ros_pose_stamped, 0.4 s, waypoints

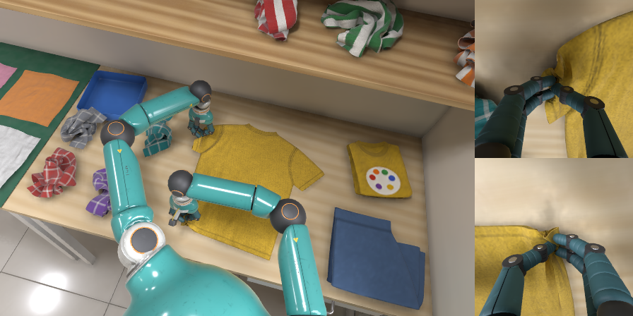R 283 252 800, -3 1 -100, -24 97 1, 0, tips 0 -5 142, 12 7 144, -12 8 144. L 589 405 807, 0 3 -100, 22 -98 -2, 0, tips 0 4 142, 12 -6 144, -12 -6 144. Base. Camera -13 -64 1842, 48 24 -84, 53 -85 6
right_pose: {position: {x: 0.2831, y: 0.2520, z: 0.7996}, orientation: {x: 0.121, y: -0.993, z: -0.005, w: 0.012}}
right_gripper: {position: 0.0000}
right_thumb: {thumb_x: 0.0000, thumb_y: -0.0051, thumb_z: 0.1418}
right_index: {index_x: 0.0115, index_y: 0.0069, index_z: 0.1443}
right_middle: {middle_x: -0.0115, middle_y: 0.0079, middle_z: 0.1441}
left_pose: {position: {x: 0.5892, y: 0.4046, z: 0.8072}, orientation: {x: -0.994, y: -0.111, z: -0.001, w: 0.013}}
left_gripper: {position: 0.0000}
left_thumb: {thumb_x: 0.0000, thumb_y: 0.0042, thumb_z: 0.1418}
left_index: {index_x: 0.0115, index_y: -0.0055, index_z: 0.1443}
left_middle: {middle_x: -0.0115, middle_y: -0.0058, middle_z: 0.1442}
base: {forward: 0.0000, left: 0.0000, turn_left: 0.000}

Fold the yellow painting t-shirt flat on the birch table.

right_pose: {position: {x: 0.2836, y: 0.2496, z: 0.8069}, orientation: {x: 0.116, y: -0.993, z: -0.028, w: 0.017}}
right_thumb: {thumb_x: 0.0000, thumb_y: 0.0146, thumb_z: 0.1295}
right_index: {index_x: 0.0115, index_y: -0.0094, index_z: 0.1363}
right_middle: {middle_x: -0.0115, middle_y: -0.0086, middle_z: 0.1366}
left_pose: {position: {x: 0.5912, y: 0.3972, z: 0.8232}, orientation: {x: -0.994, y: -0.106, z: -0.009, w: 0.028}}
left_thumb: {thumb_x: 0.0000, thumb_y: -0.0157, thumb_z: 0.1296}
left_index: {index_x: 0.0115, index_y: 0.0121, index_z: 0.1351}
left_middle: {middle_x: -0.0115, middle_y: 0.0108, middle_z: 0.1359}
base: {forward: -0.0001, left: 0.0001, turn_left: 0.000}
